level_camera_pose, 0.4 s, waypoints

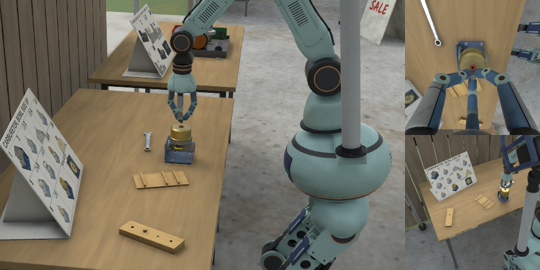R -43 701 1838, 0 100 0, 82 0 -58, 9, tips 0 -11 146, 11 7 147, -11 6 146. Base. Camera 852, 1 38 92, 100 -4 0
R489675710500600500582500442009t500500500i500500500m500500500 B500500500

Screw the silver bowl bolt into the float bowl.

R489677710500600500582500443000t500506497i492495496m507496496
